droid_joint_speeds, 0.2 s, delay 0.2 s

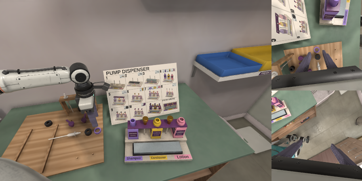R joints 17 117 11 111 -55 104 -156, 297 -412 387, 0 0 -100, 0 -100 0, 128. L joints 83 77 -91 114 85 -83 -14, 388 376 110, 0 0 -100, -77 -63 0, 51. Torso joints 393. Base. Head 26 38. Camera 147 38 575, 71 34 -62, 44 -90 0

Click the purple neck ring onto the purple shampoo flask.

[0.00, -0.01, -0.01, 0.01, -0.01, -0.01, 0.00, 0.00, 0.21, -0.05, -0.44, -0.06, -0.04, 0.23, 0.02, 0.60, 0.004, 0.000, 0.000, 0.00, 0.00, 0.00]
